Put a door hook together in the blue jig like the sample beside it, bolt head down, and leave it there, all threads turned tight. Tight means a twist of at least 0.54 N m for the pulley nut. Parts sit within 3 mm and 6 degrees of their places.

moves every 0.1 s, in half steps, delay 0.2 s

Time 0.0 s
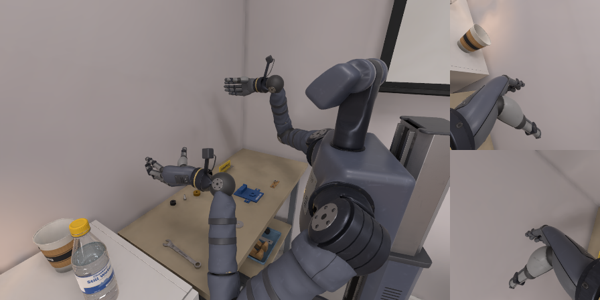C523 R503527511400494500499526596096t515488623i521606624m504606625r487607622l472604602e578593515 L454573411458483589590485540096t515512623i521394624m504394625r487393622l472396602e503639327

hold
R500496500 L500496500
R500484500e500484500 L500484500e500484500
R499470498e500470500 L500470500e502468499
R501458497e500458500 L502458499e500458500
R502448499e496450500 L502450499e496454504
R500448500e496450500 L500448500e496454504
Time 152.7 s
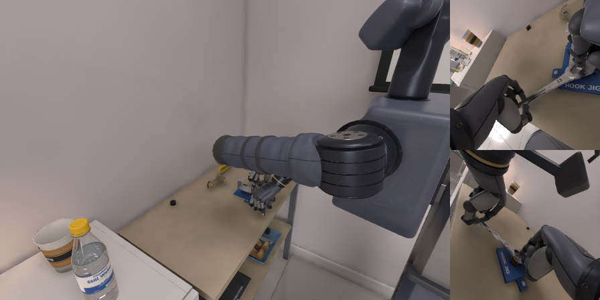C523 R532639467452586481421448468000t521544580i517549625m506544574r490540566l477539560e648612462 L537645432499600492598502518002t518466606i519442608m506455565r490458558l478459552e503564400

L477500503500518500500
L474500506500520500500
L474498506500520500500
L479500508500516500500
L485500510500512500500
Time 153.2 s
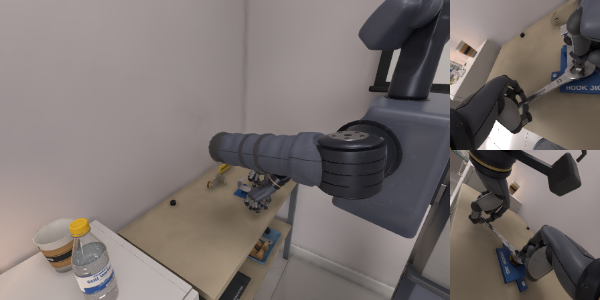C523 R532639467452586481421448468000t521544580i517548625m506544574r490540566l477539560e648612462 L532645432498600491600503504002t517466606i519442608m506455565r490458558l478459552e500561399

L492500506500508500500
L496500506
hold
L499500503
Lt502497499
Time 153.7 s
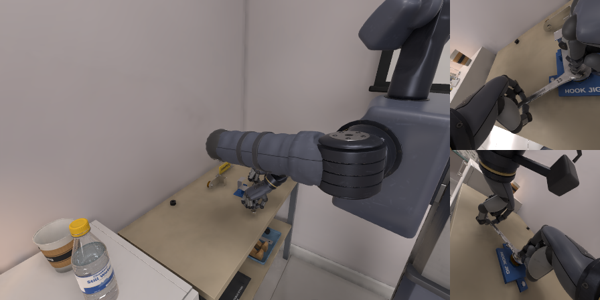C523 R532639467452586481421448468000t521544580i517548625m506544574r490540566l477539560e648612462 L529645434497600492600503496002t518466606i519442608m506455565r490458558l478459552e499559397

hold
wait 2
L498500501500502500500
L496502500502506499500
L489502501502510499500
L483500502500514500500
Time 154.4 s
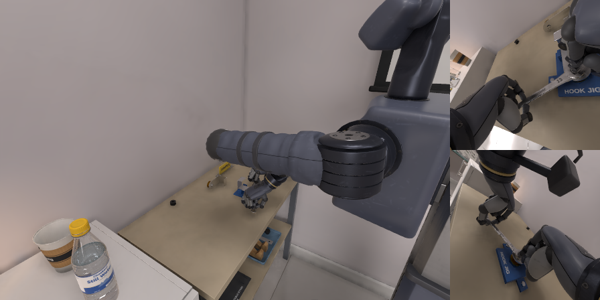C523 R532639467452586481421448468000t521544580i517548625m506544574r490540566l477539560e648612462 L529645435497600492600503495002t519466606i519442608m506455565r490458558l478459552e499559397

L480500505500518500500
L478500505500520500500e481496480
L478500505500520500500e477506473
L477500507500520500500e477504473
L478500509500520500500e481504476
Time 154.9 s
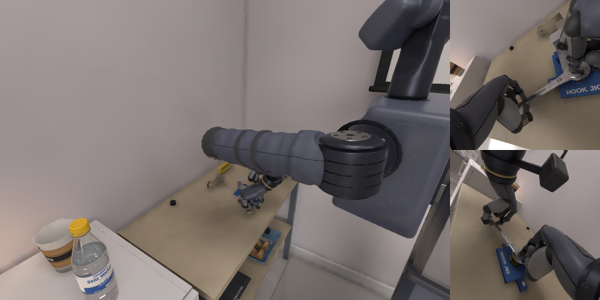C523 R532639467452586481421448468000t521544580i517548625m506544574r490540566l477539560e648612462 L524645435496600493598503481002t519466606i519443608m506455565r490458558l478459552e495557394

L478500509500520500500e479506472
L478500509500520500500e480500474
L477500512500520500500
L477500512500518500500
L479498513500516500500t500496498
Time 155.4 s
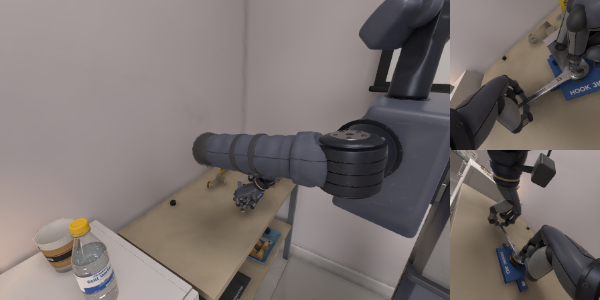C523 R532639467452586481421448468000t521544580i517548625m506544574r490540566l477539560e648612462 L519645437495600494593502462003t519467607i519443607m506455565r490458558l478459552e490558387

L483498511500514500500i500502500
L485500510500510500500
L488500508
L490500507502502499500
Ri500500499
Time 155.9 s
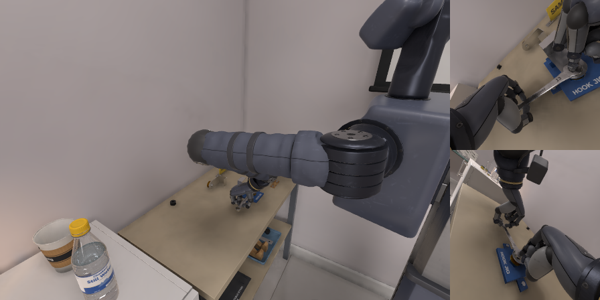C523 R532639466452586481421448468000t521544580i517548625m506544574r490540566l477539560e648612462 L515645439494600494586502449003t519467607i519444608m506456565r490458558l478459552e487555385

L491500505t500495497
hold
Li500501499
hold
hold
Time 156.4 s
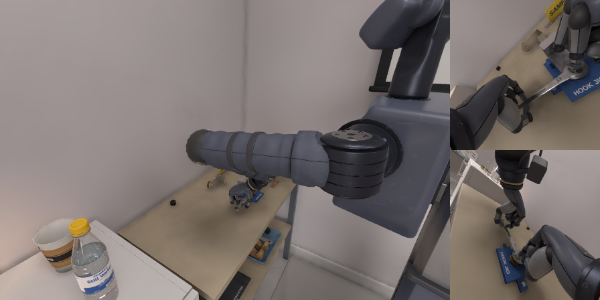C523 R532639466452586481421448468000t521544580i517547624m506544574r490540566l477539560e648612462 L515645439494600495585502448003t518467607i519444608m506456564r490458558l478459552e487555384

L498500501500494500500
Ri500502500 L504500498500490500500
L511500495498484501500
Ri499503500 L516500492500478500500
L521502489500474500500
Ri499504501 L523502488500476500500t501496499i501504499
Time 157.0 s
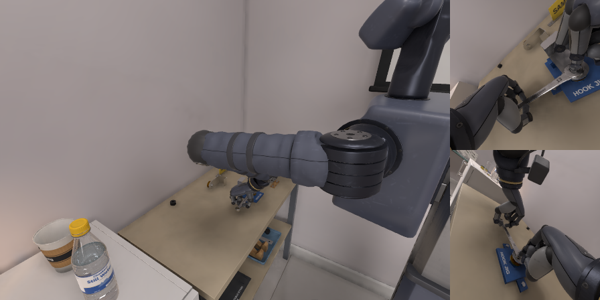C523 R532639466452586481421448468000t521544580i517547624m506544574r490540566l477539560e648612462 L516645439494600494588502453002t518466606i518443608m506456564r490458558l478459552e488556385

L519500493500482500500
Ri499505501 L513500495500488500500
Ri499506501 L507500496498492501500
Ri499506501 L503500496
R500506500i499506501 L499500494
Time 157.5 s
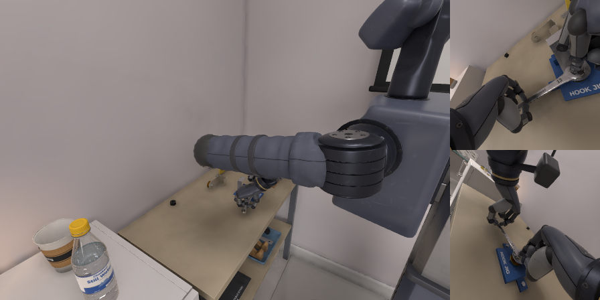C523 R532639467452586481421448468000t521544580i517548624m506544574r490540566l477539560e648612462 L521645436495600494596503471001t518465606i519443609m506456564r490458558l478459552e491560389

Ri499506501 L497500490
Ri499506501 L497500486
Ri499506501 L497502486
R501502502i499507501 L495504487500502500500
R499498503i499508502 L493506490500504500500
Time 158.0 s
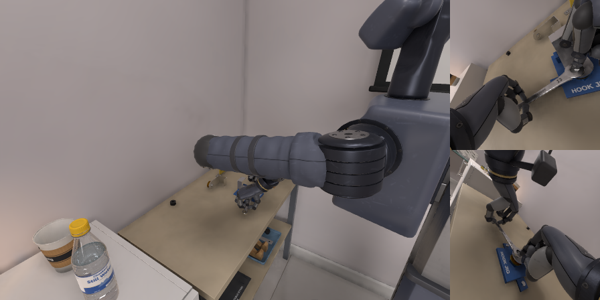C523 R532639467452586481421448468000t521544580i517549625m506544574r490540566l477539560e648612462 L521645434495600493596503472001t519465606i519443609m506456564r490458558l478459552e491560388

R498490505 L491508496500506500500
R499484507i499506501 L494512501500506500500
R502478508i500497499 L498514501
R502478508i501495499 L500514500
R502480508 L500512500
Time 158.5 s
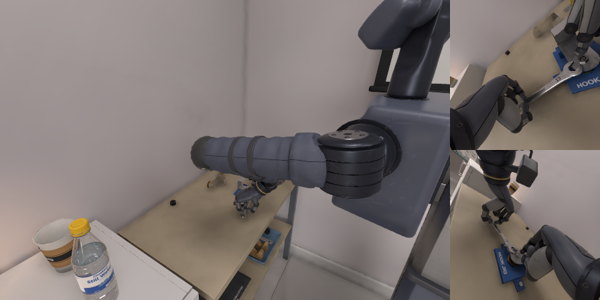C523 R532638468452586481420449468000t521544580i516553626m506544574r490540566l477539560e648611463 L520647432495600493595503468001t519465606i519443609m506456564r490458558l478459552e490560386

R500482509 L501510502
R499484507 L501506502
R500488504 L500506500
hold
hold
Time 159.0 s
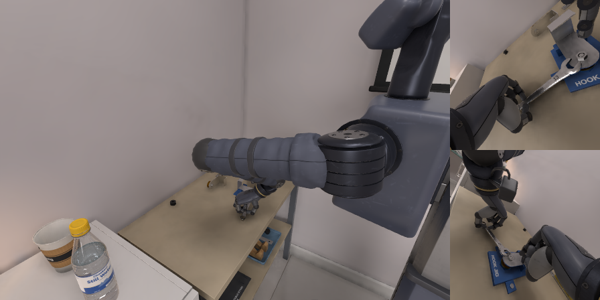C523 R532632470452586481420449468000t521544580i517548625m506544574r490540566l477539560e648609465 L520649432495600494595503468001t518465606i519443608m506456564r490458558l478459552e490562387

R500500500
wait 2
Lt500498499i500503498
Lt500499500i500501500
Lt500501500i500499500
Lt500503501i500498500
R498500501 Lt500504500i500497500
Lt500505502i500496500
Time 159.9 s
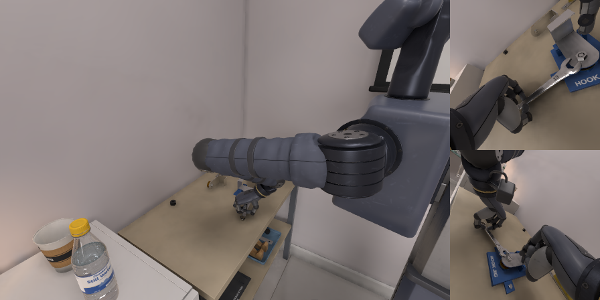C523 R533631470452586481420449468000t521544580i517548625m506544574r490540566l477539560e648609466 L520650432495600494595503468002t518466606i519442609m506456564r490458558l478459552e490562387

Lt500504500i499494500m500501504r500500502l500500502
Lt500501500m500500506
Lm500500506r500501506l500502505
Lm500500505
Li500500499r499500503l501501504
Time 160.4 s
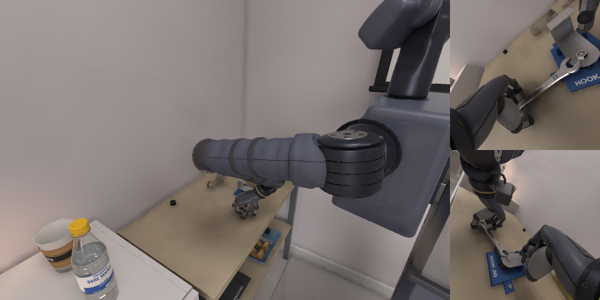C523 R532631470452586481420449468000t521544580i517548625m506544574r490540566l477539560e648609466 L520650432495600493595503468011t518472606i518436608m506456567r490458559l478459554e490562387

L501500502m500500502r500500502
L502500504502500499500
L504500507504502500500m500500501
L506498512509502500500r500501501
L510496524514502502500
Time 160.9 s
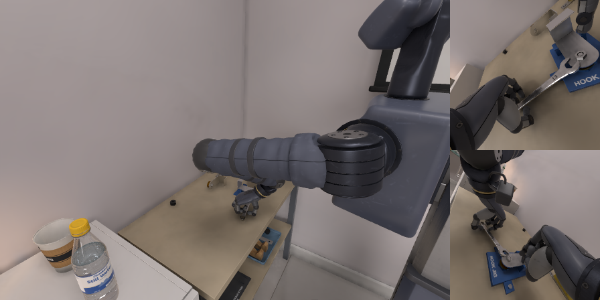C523 R532631470452586481420449468000t521544580i517548625m506544574r490540566l477539560e648609466 L520650433495600493595503468011t518471606i518435608m506456573r490459565l479461559e490562387

L512494532519500502500
L514494536521500503500
L514496536521502503500
L512498528518502500500
L507498519513502500500
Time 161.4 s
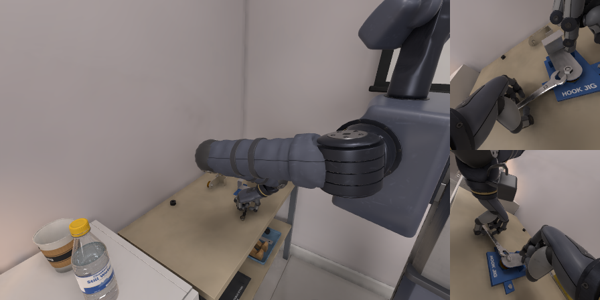C523 R532631470452586481420449468000t521544580i517548625m506544574r490540566l477539560e648609466 L522649440494599508594509468011t518471606i518435607m506456574r490460566l479461559e492563389

L504498512
L503498505504500500500
hold
L500500500
hold
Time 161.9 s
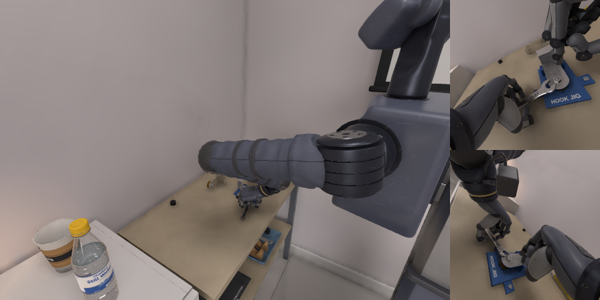C523 R532631470452586481420449468000t521544580i517548625m506544574r490540566l477539560e648609466 L524649445493598518594512468011t518471606i518435607m506456574r490460566l479461559e494565390

L500500500
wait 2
L498498501498502496500t499495500i500505500
L498496501496502493500
L498498501498500492500t500496500i501505500
Li500505500
L499500498i500505500
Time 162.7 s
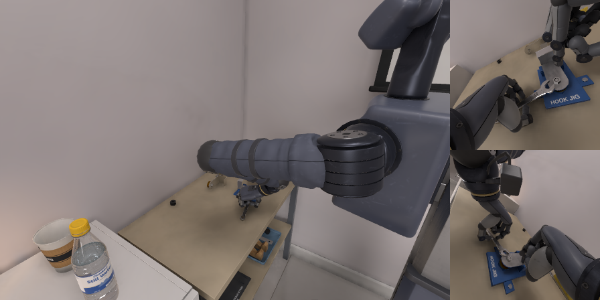C523 R532631470452586481420449468000t521544580i517548625m506544574r490540566l477539560e648609466 L524648446496598518594510467005t517468606i518438608m506456574r490460566l479461559e493564389

Lt500502499i500501499
Lt500500498i500501498m500500498r500500498l500500498
Lm500500497r500500497
Lt500496499i500503499m500500497r500500497l500500497
L500498500t500497500m500500497r500500497
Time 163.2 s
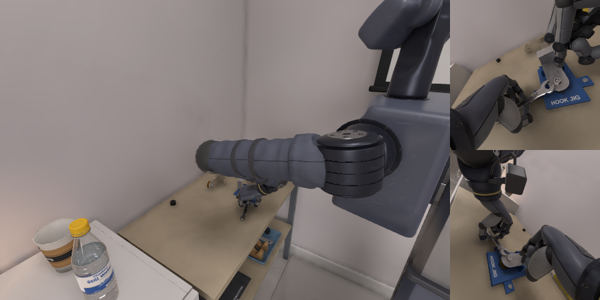C523 R532631470452586481420449468000t521544580i517548625m506544574r490540566l477539560e648609466 L524648446498598517594508467004t517468606i518441607m506456573r490460565l479461559e492564388

R500498500 L500496500m500500497r500500497l501499498
R503486501 L500492500m500500497r500499498l500499498
R507474505 L500490500t500497499m500500497r500499498
R522468522 L502486499i500503499l500499499
R539466536 L502484499
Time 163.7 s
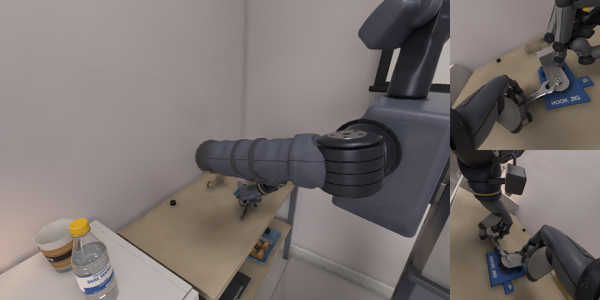C523 R533630470452586481420449468000t521544580i517548625m506544574r490540566l477539560e649609466 L524647446498598517594508467003t517467606i518442608m506456568r490460561l479460555e492563388

R552474545 L496480497
R557488550 L491476491
R555494551 L482476482498496501500
R552494550 L471478474498492501500i501504498r499499499
R545496540 L462480465498486501500
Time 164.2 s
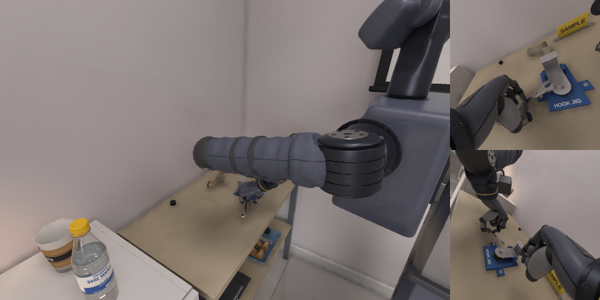C523 R543623480452586481420449468000t521544580i517548625m506544574r490540566l477539560e657604469 L523643445498598517594508467002t517466606i518442608m506456566r491459559l479459554e490560387

R533496530 L452480455498478501500
R521496519 L439480441496464502500
R512496510 L426484430492450502500
L417488421491440500500
L410490416491436500500
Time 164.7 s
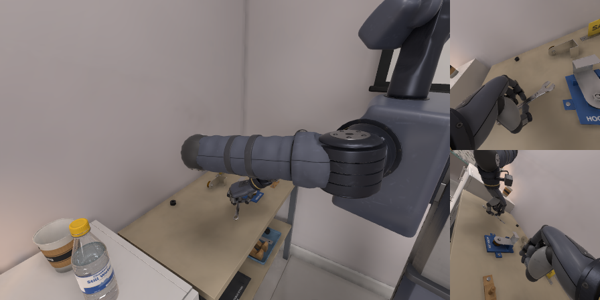C523 R554622490452586481420448468000t521544580i517548625m506544574r490540566l477539560e663601471 L512637434494599515599508485002t517466606i519442608m506456566r490458559l479459554e484556378

L406494411490436498500
L406498411490436498500
R500500500 L406504411492434497500
L407508413491436496500
L415514420493446495500
